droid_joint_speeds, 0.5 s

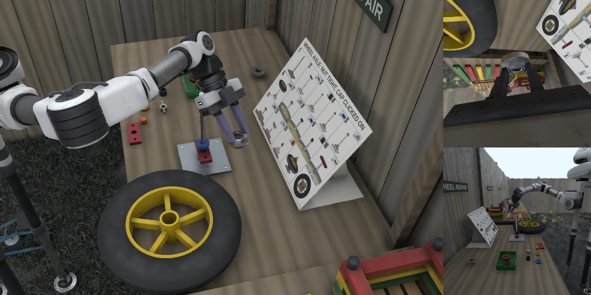R joints 57 113 -92 110 -106 95 -68, 775 -129 1043, 33 -56 -76, 86 50 1, 33. Torso joints 640. Base. Camera 577 -919 1823, 14 69 -71, 98 -19 1

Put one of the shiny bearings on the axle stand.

[-0.13, 0.05, 0.39, 0.32, 0.17, 0.17, -0.07, 1.00, 0.001, 0.000, 0.000, 0.000]
